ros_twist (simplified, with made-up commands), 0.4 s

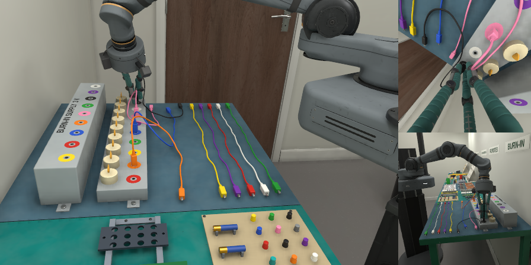R 675 281 56, 32 -28 -90, -69 58 -43, 14. Base. Camera -219 686 415, 72 -54 -44, -57 -82 6

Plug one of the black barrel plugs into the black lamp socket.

twist: {linear: {x: 0.001, y: -0.001, z: 0.000}, angular: {x: 0.00, y: 0.00, z: 0.00}}
gripper: {position: 0.029}
cmd_vel: {linear: {x: 0.000, y: 0.000}, angular: {z: 0.000}}
